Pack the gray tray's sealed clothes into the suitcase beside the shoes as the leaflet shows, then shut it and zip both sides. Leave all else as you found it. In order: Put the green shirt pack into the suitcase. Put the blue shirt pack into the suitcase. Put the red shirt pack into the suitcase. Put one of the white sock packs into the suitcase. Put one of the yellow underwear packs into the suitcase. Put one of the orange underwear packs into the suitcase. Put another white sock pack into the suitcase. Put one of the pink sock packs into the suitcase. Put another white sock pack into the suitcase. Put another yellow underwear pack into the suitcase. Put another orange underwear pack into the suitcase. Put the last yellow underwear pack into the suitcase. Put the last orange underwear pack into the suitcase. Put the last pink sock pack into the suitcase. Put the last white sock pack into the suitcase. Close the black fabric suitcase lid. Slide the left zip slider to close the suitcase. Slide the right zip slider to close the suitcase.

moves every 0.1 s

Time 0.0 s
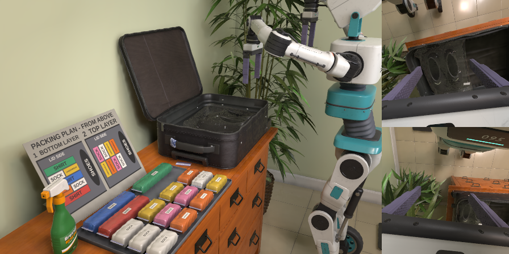C520 R649564702500600500446499416128e702514752 L574598664500600500446500416128e583545591

hold
B497500500
B487500500
B475500500
B463500500
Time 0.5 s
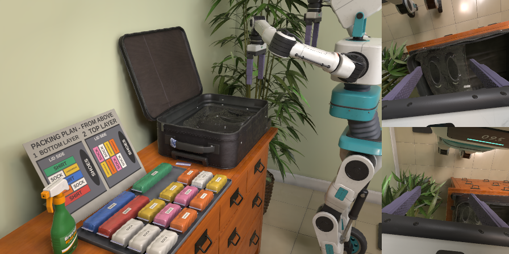C520 R655564698500600499446499416128e706514749 L579598660501600500446500416128e588545588

B453500500
B445500500
B440500500
B438500500
B438500499
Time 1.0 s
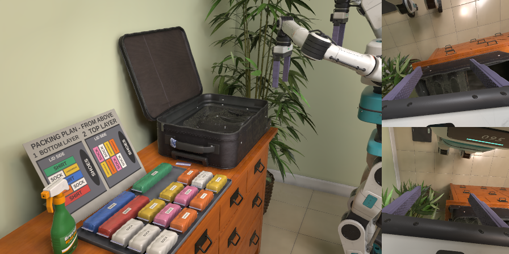C520 R682564681500600500446499416128e732514733 L607598643500600500446500416128e613545572

B440500499
B445500500
B452500500
B461500500
B472500500
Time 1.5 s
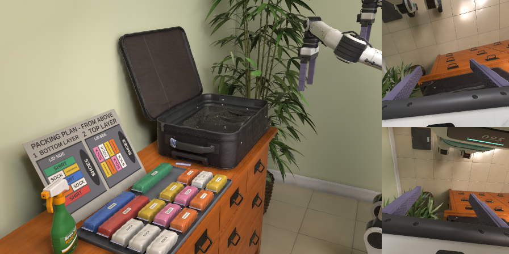C520 R705564666499600500446499416128e756514717 L629597629500600500446500416128e637545557

B484500500
B495500501
B501500507
B501500517
B500500528
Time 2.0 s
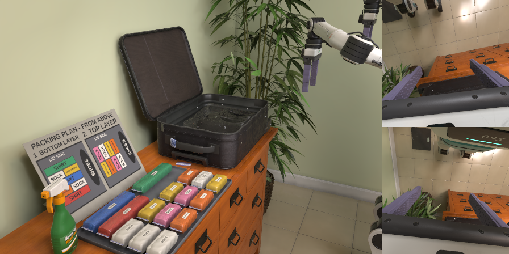C520 R704564664500600500449499414128e757514716 L630598623500600500449500414128e642545552

L501499498 B499500538
R500500499 B499500546
B500500554
L500500499 B500500561
R499500499 B500500567
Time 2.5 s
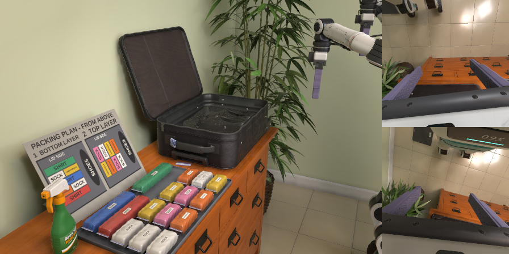C520 R695564653500600500465499406128e737514714 L630598601500600500465500406128e654545531

L500500499 B500500572
B500500576
B500500578
B500500579
B500500578
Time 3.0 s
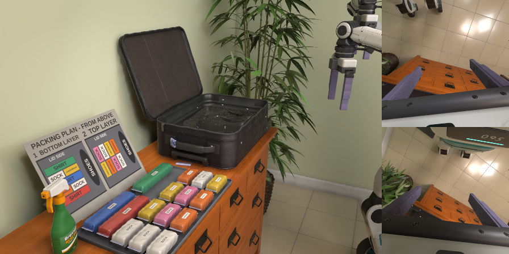C520 R685564633500600500493500400128e707514703 L637598564500600500493500400128e681545505

B500500577
B500500574
B500500570
B500500565
B500500558
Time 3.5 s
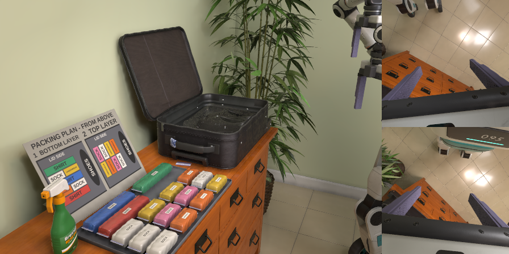C520 R680564611500600500523500403128e683514686 L655598531500600500523500403128e712545488

B500500550
R500500501 B500500542
B500500533
L499500501 B500500523
B500500513
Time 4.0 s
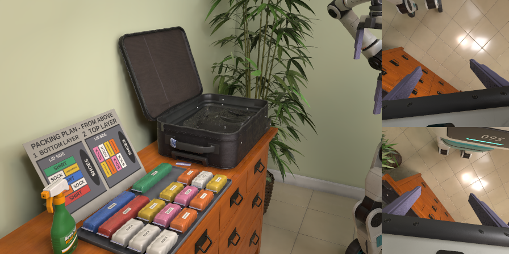C520 R680564601500600500535500407128e672514674 L666598518500600500536500407128e730545483

R500500501 L499500501 B501500505
B506500500
B513500499
B522500500
B530500500
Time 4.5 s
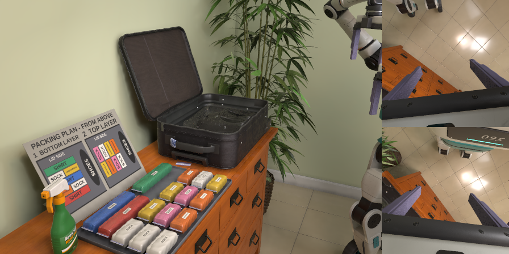C520 R674564599500600499536499407128e666514672 L660598516500600500536500407128e726545481

B537500500
B543500500
B549500500
B555500500
B559500500
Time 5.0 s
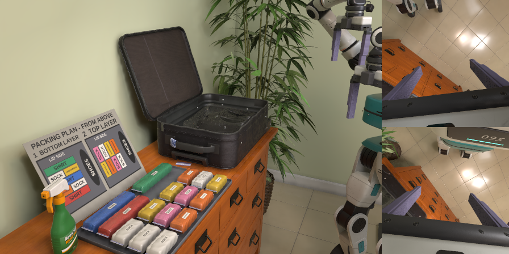C520 R653564590500600499536499407128e643514663 L638598507500600500536500407128e702545472

B563500500
B566500500
B569500500
B570500500
B570500499
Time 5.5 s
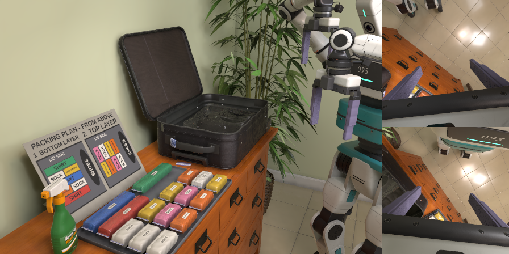C520 R614564576500600499536499407128e609514650 L600598493500600500536500407128e668545459

B569500499
B568500500
B565500500
B562500500
B558500500
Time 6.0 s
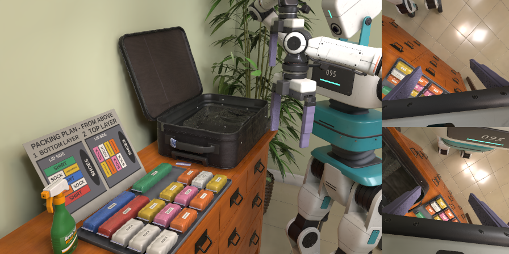C520 R580564563500600499536499407128e574514637 L566598480500600500536500407128e633545446

B553500500
B548500500
B542500500
B535500500
B527500500
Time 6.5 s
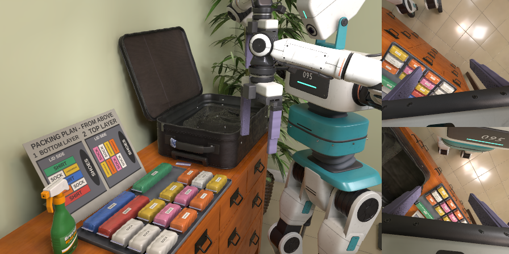C520 R558564554500600500536499407128e551514628 L544598471500600500536500407128e610545437

B519500500
B512500500
B505500499
B500500495
B499500489
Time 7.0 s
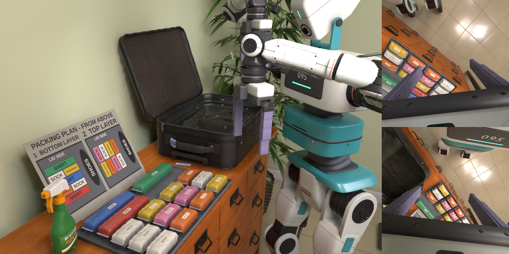C520 R555564554500600500535500406128e546514626 L539598471500600500535500406128e604545435

B500500482
B500500474
R499500501 L499501501 B500500466
B501500460
B501500454
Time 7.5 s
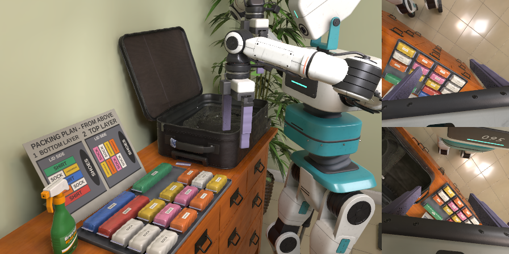C520 R554564563500600499523499403128e554514635 L529598483500600500523500403128e590545438

L499500500 B500500448
B500500442
B500500437
B500500432
B500500428
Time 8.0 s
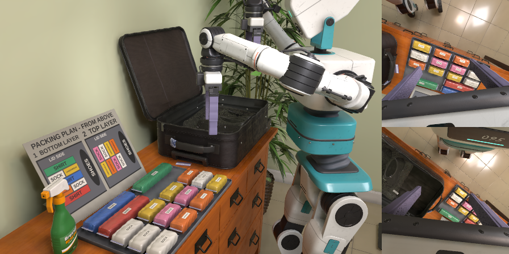C520 R557564581500600499499499400128e573514651 L514598509500600500499500400128e564545451

L500500501 B500500425
B500500423
B500500420
B500500418
B500500418
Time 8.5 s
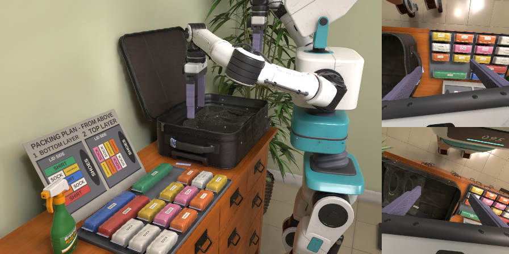C520 R567564602500600499469499405128e603514664 L504598547500600500469500405128e534545476

B500500418
B500500418
B500500419
B500500421
B500500423
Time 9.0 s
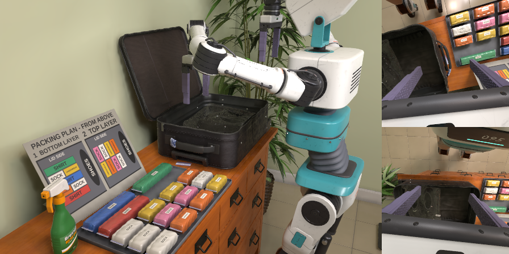C520 R584564620499600500441499419128e636514667 L506598586500600500442500419128e513545510

B500500427
B500500431
R500500500 B500500435
B500500439
B500500445
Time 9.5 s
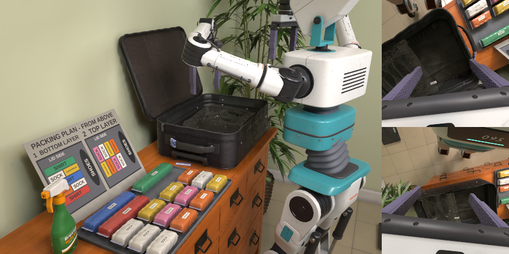C520 R600564629499600500423499436128e664514662 L517598617500600500423500436128e504545542

B500500451
L499500499 B500500457
B500500464
B500500471
B500500478
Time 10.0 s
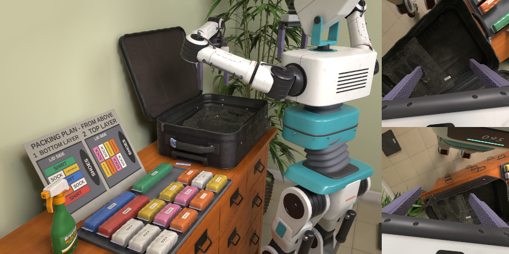C520 R611564633499600500415499448128e680514655 L526598632500600500415500448128e503545561

B500500485
R499500500 L499500499 B500500492
hold
hold
hold
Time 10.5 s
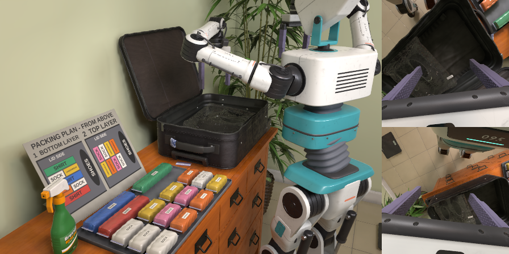C520 R612564633499600500414499450128e682514654 L528598634500600500414500449128e503545565

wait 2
L499500499
L497501497500498499500
L495503494500496497500
L493504490501494496500
L490505486501493496500e491513483
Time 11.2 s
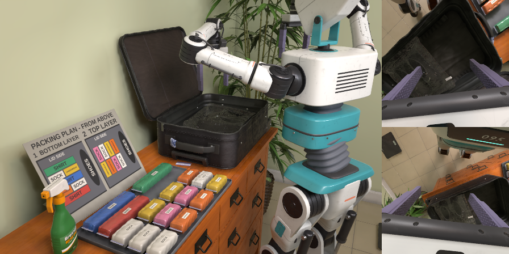C520 R612564634499600500414499450128e682514654 L526599632504600501417503445128e501547561

L488506483500491495500e490517480
L486507480500489494500e490518475
L484507476501487494500e491517470
L482508472501485494500e492519464
L481509468500484493500e494521460
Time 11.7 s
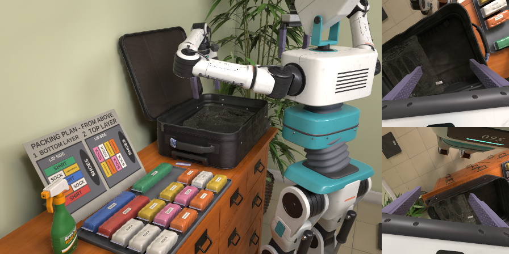C520 R612564633499600500414499450128e682514654 L517603620514599504432513428128e496557546

L480510464499483493500e497521459
L480510460499481494500e501518454
L480509456499479495500e505517451
L481508453498479496500
L483508450497478497500
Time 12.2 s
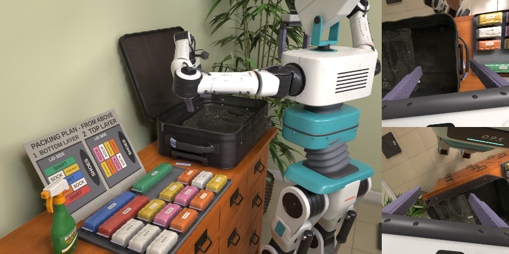C520 R612564633499600500414499450128e682514654 L507607600521597510461518409128e497567519

L485507448496478498500
L487505446496478500500
Re499500500 L489503446495477501500e526501454
L492501446494477501500e530496457
L495499446493479502500e531492462
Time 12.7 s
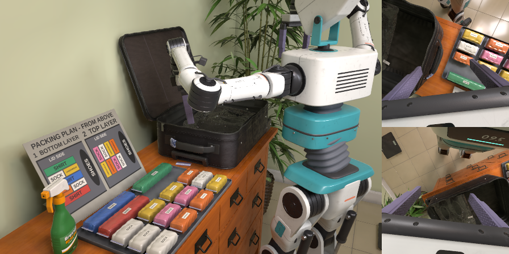C520 R612564633499600500414499450128e682515654 L499610567517598512508510401128e511568492

L498496448493480503500e533490465
L501495451493481503500e534487469
L503494454493482504500e533486475
L504492458492483504500e531485479
L505491463493485504500e529484484
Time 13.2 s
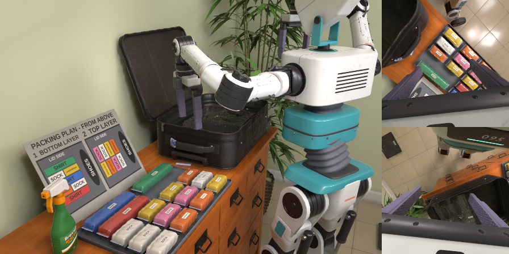C520 R612564633500600500414500450128e682514654 L500607541507600503543500410128e529561476

L505492468493487504500e526486487
L505493473494489503500e523487490
L505493478495491503500e520487493
L505494483496493502500e516490495
L504496488497495501500e510494497
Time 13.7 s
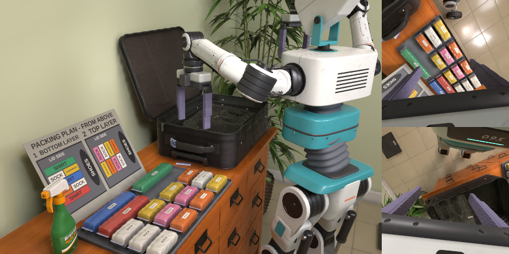C520 R612564633499600500414500450128e682515654 L502603527501600494560495420128e542554470

L502497493498497501500e507495498
L500499497e503498499
L500500499
hold
hold
L499500501
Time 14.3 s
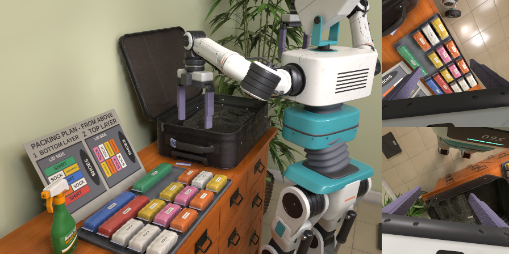C520 R612564633499600500414500450128e682515654 L503602525500600492562494422128e544553470

L495503504501498500500
L485510511503496499500e487505504
L474519519505493499500e477510508
L464528526506490499500e469513513
L458536530506488498500e464514518
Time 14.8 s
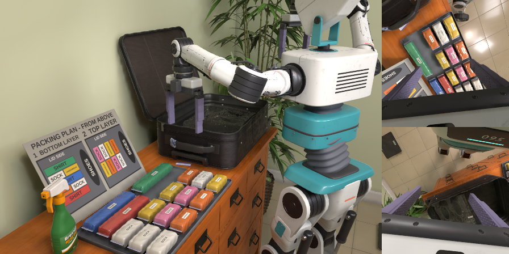C520 R612564633499600500414499450128e682515654 L494608531502600498568497427128e534557474

L455544533505486499500e461517523
L455550533502486500500e462517526
L458552530500487501500e465517528
L464549525499489502500e470516528
L470542521498491504500e476512525
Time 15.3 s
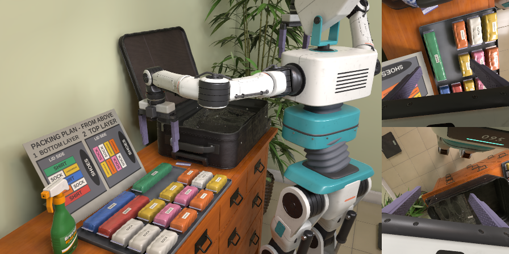C520 R612564633499600500414499450128e682515654 L470636549504600503585498447128e514566489

L478533514497493504500e483508520
L486520509498496503500e490505512
L494509503
hold
hold
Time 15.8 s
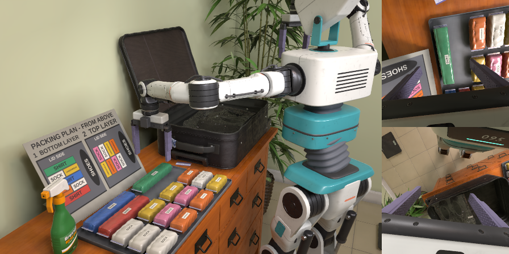C520 R612564633499600500414499450128e682515654 L463646554501600500588499453128e509569495

L500500500500500501500
L500500500500500501460
L500508500500500500460
L500520500500500500460
L500530501
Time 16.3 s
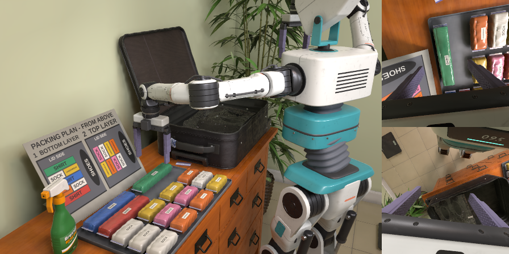C520 R612564633499600500414499450128e682515654 L463650554500600500588500453105e508569495

L499534500500500500460
L499531500501500500474
L500525501
L501521500
L501518500
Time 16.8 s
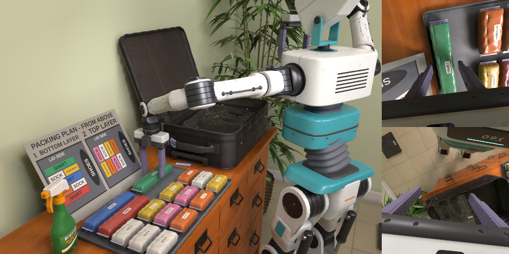C520 R612564633499600500414499450128e682515654 L463665554500600500588500453067e506570499

L500512500
L499505500
hold
L500500500500500500460
L501500500500500500460
L500500500500500500460
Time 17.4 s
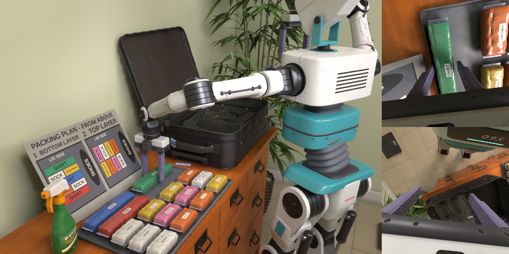C520 R612564633499600500414499450128e682515654 L463669554500600500588500453062e505570500

hold
L500499500500500500460
L500499500500500500490
L500499500500500500490
L500487500500500500490
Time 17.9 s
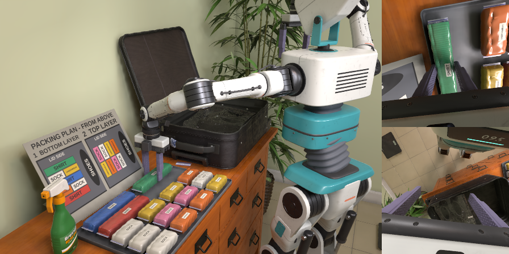C520 R612564633499600500414500450128e682515654 L463669553500600500588500453047e506570500

L500469500
L499455505
L499451512
L499452517
L498453522
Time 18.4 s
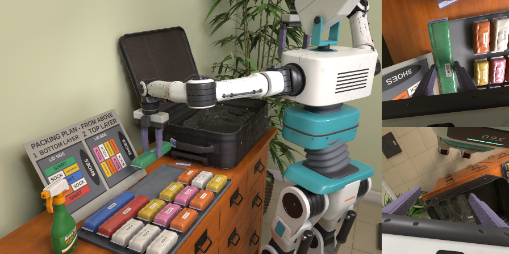C520 R612564633500600500414500450128e682515654 L463644559500600500588500453047e507569498

L498454525
L499456527
L501459531
L504462535
Re501500500 L509470540e486498533
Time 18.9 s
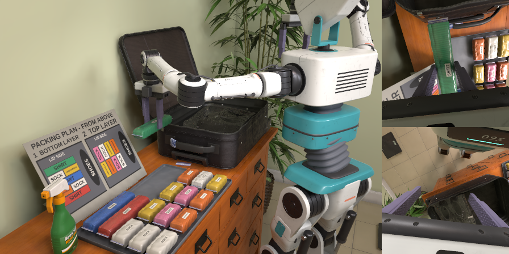C520 R612564633500600500414500450128e682515654 L464622576500600500588500453047e500570510

L513479544
L517487546
L521496547
L522500548
L522500547500500500500
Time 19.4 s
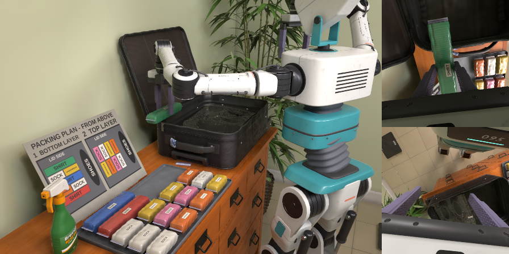C520 R612564633500600500414500450128e682514654 L474617602500600500588500453047e495570530

L522500547
L522500548
L522500547
L522499547
L521505546
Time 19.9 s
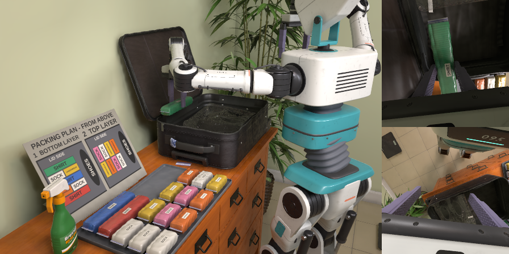C520 R612564633500600500414500450128e682514654 L487618628500600499588499453047e496569554

L519514543
L513529530
L506542513
L502550503
L500552499
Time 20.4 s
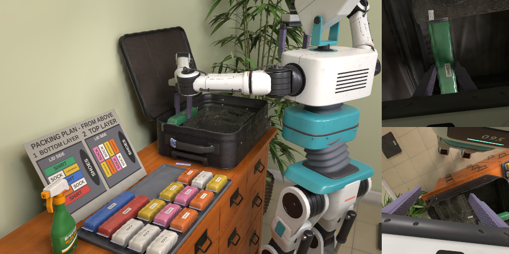C520 R612564633499600500414500450128e682514654 L492638638500600499588500453047e499576565

L500547499
L499538500
L500524500
hold
hold
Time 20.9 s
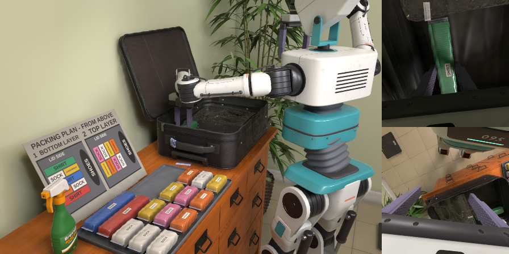C520 R612564633499600500414499450128e682514654 L492653638500600500588500453047e499583564

hold
hold
L500500500
L500503500
L500511501
L501518501
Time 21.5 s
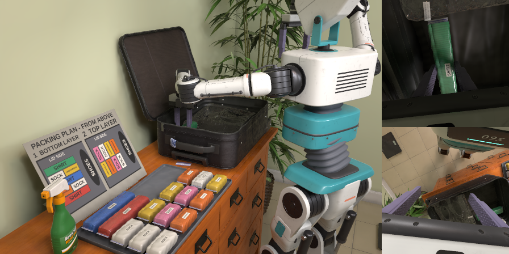C520 R612564633499600500414499450128e682514654 L492655638500600500588500453047e500584564

L501521500e501504501
L500519500
L500514500
L500509500500500500510
L500504500
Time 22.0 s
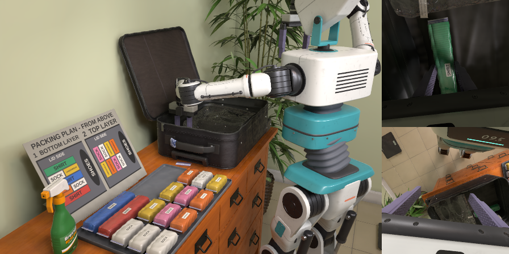C520 R612564633499600500414499450128e682515654 L492663638500600500588500453047e500587565

hold
hold
hold
hold
L500495500
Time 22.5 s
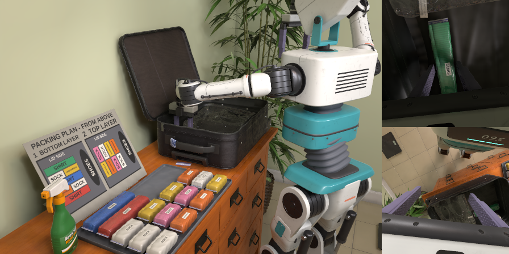C520 R612564633499600500414499450128e682515654 L492664639500600500588500453057e500587565

L500478500
L500462499
L498453495
L495451489
L491455480499500500500
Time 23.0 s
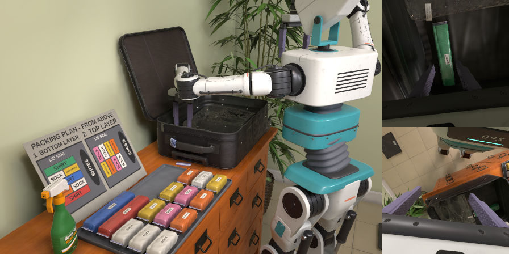C520 R612564633499600500414499450128e682515654 L491644636500600500588500453057e498579561

L486462470
L482471463499500500500
L479479457
L478488454498500500500
L478494453
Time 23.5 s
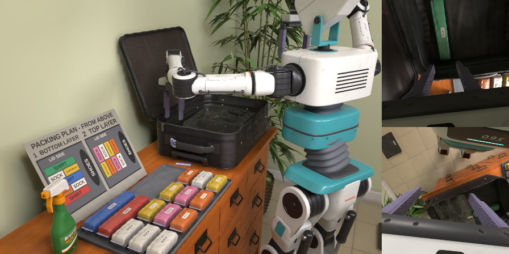C520 R612564633499600500414499450128e682515654 L481629616499600499588500453057e495573543

L478498453
L477500452499500500500
L477501452
L478502452499500500500
L479505452
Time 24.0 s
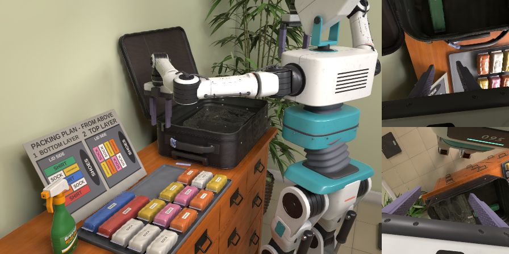C520 R612564633499600500414499450128e682515654 L468629589499600498588500453057e497572522

L480507452498500501500
L481510452
L481512452499500500497
L482513452499499500497
L482514452
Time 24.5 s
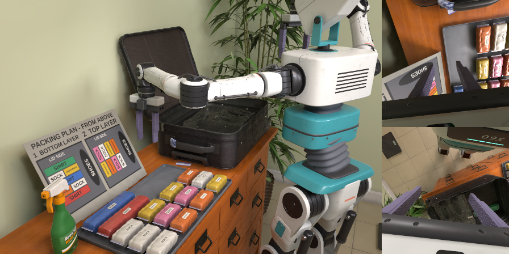C520 R612564633499600500414499450128e682515654 L457635563498600496588500453057e503570505

L482514452499500501500
L483514453
L483515453
L482515453499500501500
L482514453e507499489
